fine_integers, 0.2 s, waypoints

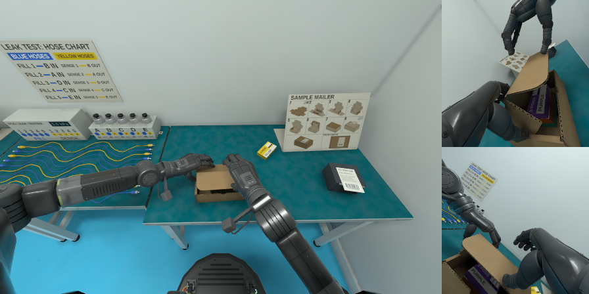R 379 -30 205, 56 24 -79, 73 30 61, 68, tips 15 6 124, 21 88 125, 4 89 125, -13 89 121, -27 89 109. L 444 73 114, 25 -41 -88, -45 75 -48, 77, tips 14 -3 125, 21 -96 125, 4 -93 125, -13 -89 122, -28 -91 109. Base. Head 0 47. Camera 76 1 677, 67 0 -74, 0 -100 0
37898,-3028,20480,14916,22236,7654,6765,1479,562,12399,2112,8801,12543,361,8854,12516,-1271,8896,12148,-2723,8948,10910,44379,7307,11420,-7732,28154,-7216,7678,1428,-266,12491,2074,-9591,12546,365,-9296,12536,-1262,-8896,12191,-2756,-9083,10856,0,0,0,-7,8202

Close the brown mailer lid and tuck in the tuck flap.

38369,-2961,18971,15030,22396,7419,6741,1411,553,12407,2123,8858,12554,366,8792,12509,-1267,8835,12144,-2735,9000,10923,44254,7261,11154,-7737,28201,-7172,7857,1509,-59,12473,2100,-9311,12563,367,-9275,12536,-1266,-8875,12191,-2758,-9108,10913,-12,1,1,-8,8202
